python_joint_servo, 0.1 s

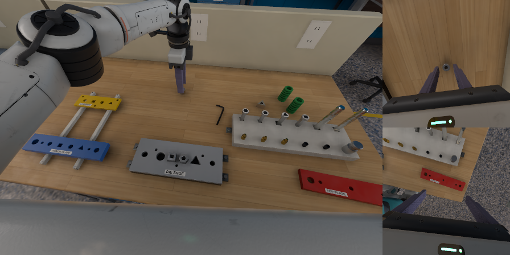R joints 52 127 -38 126 119 -92 10, 220 -463 201, 0 0 -100, 0 -100 0, 128. L joints 93 -4 -109 29 -71 83 -64, 623 59 40, 0 -1 -100, 99 -10 0, 46. Torso joints 342. Camera 141 3 448, 56 2 -83, 4 -100 0
right.servo_j([0.904, 2.211, -0.659, 2.195, 2.078, -1.613, 0.173])
right.gripper.move(0.128)
left.servo_j([1.624, -0.072, -1.902, 0.503, -1.246, 1.455, -1.126])
left.gripper.move(0.046)
torso.move(0.342)

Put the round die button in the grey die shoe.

left.servo_j([1.599, -0.087, -1.906, 0.473, -1.252, 1.442, -1.139])
